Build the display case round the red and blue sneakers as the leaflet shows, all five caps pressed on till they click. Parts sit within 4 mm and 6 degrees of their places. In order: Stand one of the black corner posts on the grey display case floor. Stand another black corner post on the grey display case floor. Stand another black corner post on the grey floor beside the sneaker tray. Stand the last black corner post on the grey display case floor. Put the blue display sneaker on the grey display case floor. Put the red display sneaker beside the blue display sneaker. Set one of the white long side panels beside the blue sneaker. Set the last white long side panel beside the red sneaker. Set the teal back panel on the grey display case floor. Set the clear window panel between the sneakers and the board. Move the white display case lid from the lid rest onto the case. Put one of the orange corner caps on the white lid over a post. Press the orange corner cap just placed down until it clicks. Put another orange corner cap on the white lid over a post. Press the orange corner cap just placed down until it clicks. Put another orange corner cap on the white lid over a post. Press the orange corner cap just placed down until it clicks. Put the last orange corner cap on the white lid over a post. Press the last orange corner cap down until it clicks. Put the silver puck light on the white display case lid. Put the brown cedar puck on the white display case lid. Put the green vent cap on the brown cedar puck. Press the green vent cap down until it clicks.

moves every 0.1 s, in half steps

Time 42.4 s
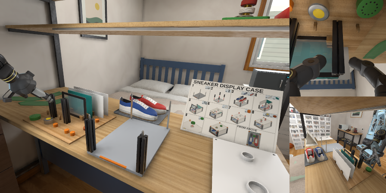C518 R370566441527572563411495544042t500466676i530624657m500532678r470623659e371447306

R516542529498500499500
R513538526
R509530519
R505520513
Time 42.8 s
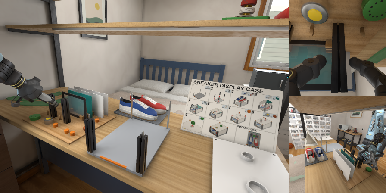C518 R372573446528573563410496544042t500466676i530624657m500532678r470623659e375448316

R504510505
hold
hold
R500498500
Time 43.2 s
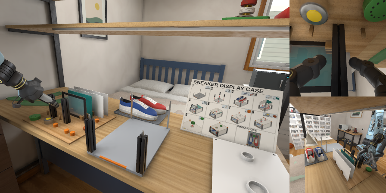C518 R372574447528573563410496544042t500466676i530624657m500532678r470623659e375449318

hold
Rt500504500m500497500r500502498
Rt500507500m500494500
Rt500510500m500490500
Rt500507500m500493500
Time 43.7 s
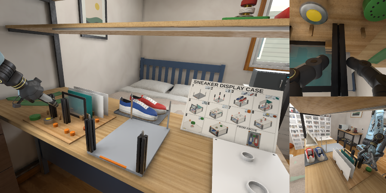C518 R372574447528573563410496544029t500473676i530624657m500525678r470622660e376449318

Rt500508498i500498502m500489497r500501499
Rt500501500i500501500m500499500r500503497
Rt500501500
Rt500511496i500497503m500484494r500501499
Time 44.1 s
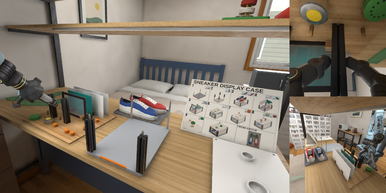C518 R372574447528573563410496544024t500475676i530625656m500523678r470621660e375449318

Rt500522491i500494506m500468485r500498502
Rt500528487i500491508m500460479r500494505
R500486500t500526488i500491507m500463481r500492506
R500464500t500525489i500492506m500464482r500492506
